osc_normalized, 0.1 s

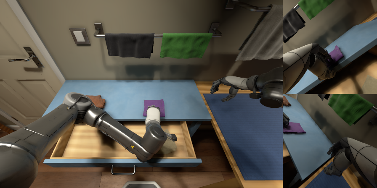R 550 -406 952, 10 5 -99, 88 47 11, 47, tips 13 19 134, 25 82 136, 7 83 135, -11 83 131. L 496 -75 828, 41 -2 -91, -91 4 -41, 32, tips 15 -28 134, 25 -75 135, 7 -76 135, -11 -74 131. Base. Head 0 47. Camera 134 -3 1411, 68 0 -73, 0 -100 0

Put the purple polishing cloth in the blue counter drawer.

[0.000, 0.000, 0.000, 0.000, 0.000, 0.000, 0.10, 0.000, 0.000, 0.000, 0.000, 0.000, 0.000, 0.000, 0.000, 0.000, 0.000, 0.000, 0.000, -0.008, 0.001, 0.001, -0.007, -0.031, 0.000, 0.51, 0.000, -0.008, -0.001, -0.001, 0.009, 0.000, -0.001, 0.008, 0.000, 0.000, 0.000, 0.000, 0.000, 0.000, 0.000, 0.000, 0.000]
